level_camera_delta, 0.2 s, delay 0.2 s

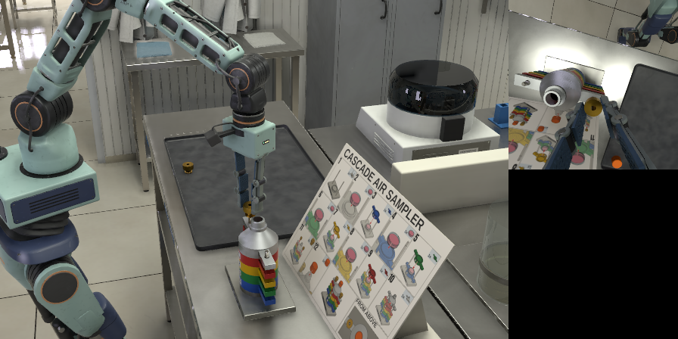R -19 721 1226, 0 100 1, -70 -1 71, 29. Base. Camera 910, -1 47 88, 100 1 0

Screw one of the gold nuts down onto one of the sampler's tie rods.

R500502500500500500490 B500500500
